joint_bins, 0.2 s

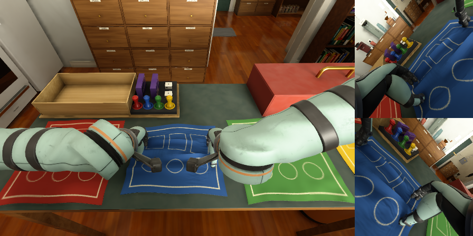R joints 130 56 -110 134 -149 84 -86, 485 -92 14, 0 0 -100, 100 -4 0, 52, tips 12 8 107, 17 70 108, 3 75 105. L joints 83 55 -60 134 85 -120 128, 491 97 12, 1 0 -100, -100 4 -1, 33, tips 13 -19 103, 18 -63 105, 3 -65 104. Torso joints 94. Base. Head 0 28. Camera 263 0 402, 67 0 -74, 0 -100 0

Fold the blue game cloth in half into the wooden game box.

128 128 128 129 127 129 129 169 128 121 128 128 132 128 128 129 128 128 128 128 128 128 128 128 152 128 130 128 128 127 127 128 128 128 128 128 128 128 128 128
